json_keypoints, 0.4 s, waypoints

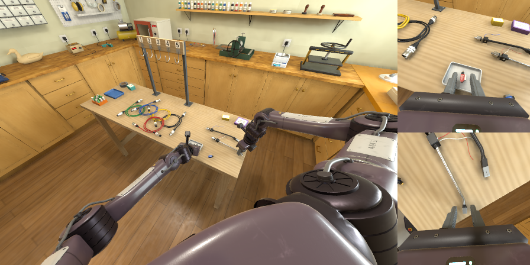R 405 -474 28, 14 2 -99, 10 -99 -1, 32. L 573 -245 35, 56 -52 -64, -68 -73 0, 30. Camera 126 -42 670, 60 -32 -73, -47 -88 0
{"right": {"points": [389.1, -476.7, 146.8, 402.7, -448.4, 28.1, 408.1, -500.0, 27.8]}, "left": {"points": [505.6, -181.9, 111.9, 556.3, -262.9, 35.2, 590.2, -226.3, 35.2]}}

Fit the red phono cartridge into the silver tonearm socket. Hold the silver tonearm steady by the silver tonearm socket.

{"right": {"points": [389.2, -476.6, 134.3, 403.2, -448.5, 15.7, 408.5, -500.1, 15.4]}, "left": {"points": [507.0, -183.3, 98.4, 557.5, -264.6, 21.8, 591.5, -228.1, 21.7]}}
